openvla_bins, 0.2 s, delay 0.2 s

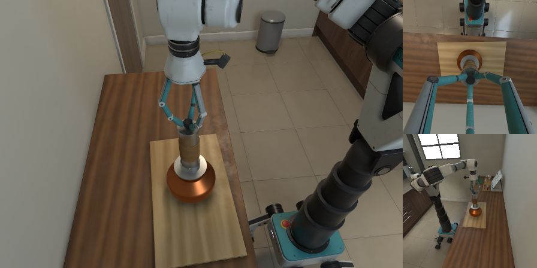R -33 -31 680, 0 65 76, -37 70 -61, 17, tips 0 -14 199, 14 8 199, -13 8 199. Base. Camera 822, 0 -65 -76

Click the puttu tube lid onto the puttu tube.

128 130 131 128 128 128 3 128 130 127 124 127 127 131 126 126 128 128 128
